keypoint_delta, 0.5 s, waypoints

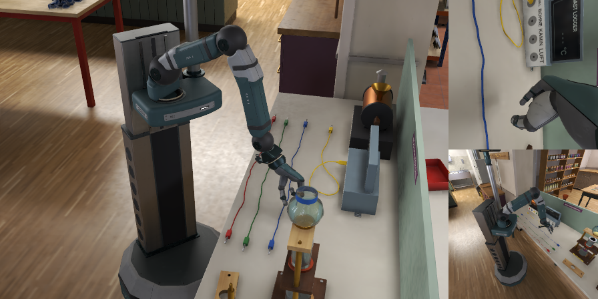R 211 1114 1375, -5 82 -57, 98 14 12, 15, tips 15 26 124, 15 68 126, 7 43 74. Base. Camera 1970, -1 54 84, 100 2 0

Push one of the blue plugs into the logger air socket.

R444517395484511523484502500t500500501i500500500m500500500 B500500500
